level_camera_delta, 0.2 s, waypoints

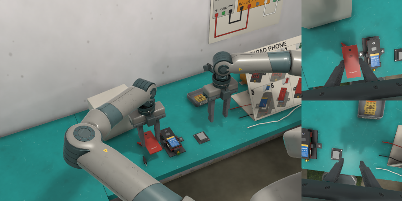R 216 1003 1054, 0 100 0, 92 0 40, 56. L -62 1026 955, 3 100 1, 91 -3 40, 51. Camera 1097, -4 65 76, 100 6 0

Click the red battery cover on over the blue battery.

R500500500 L560503532501500498490
